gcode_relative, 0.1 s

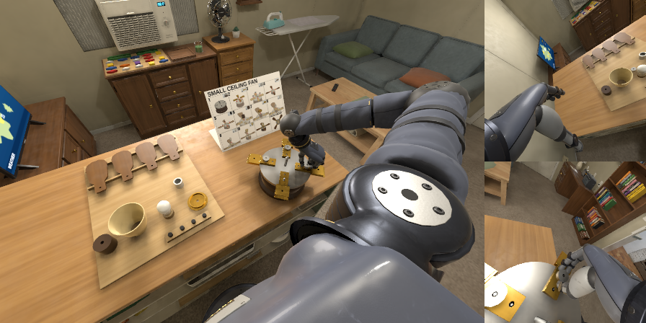R 298 -542 142, 1 0 -100, -74 -68 -1, 19, tips 13 28 124, 24 61 126, 6 63 125, -9 40 59, -21 39 54. L 381 332 432, 0 0 -100, -100 0 0, 96, tips 15 12 123, 21 -106 124, 4 -106 125, -13 -107 122, -28 -104 102. Base. Head -40 50. Camera 111 -49 715, 49 -41 -77, -64 -77 0

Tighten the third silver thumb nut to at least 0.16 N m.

T1 G91 G1 X0.0 Y0.0 Z0.0 A-0.1 B-0.1 C-12.1 S4.3
T1 M100 (ring) -0.4 0.5 -1.2
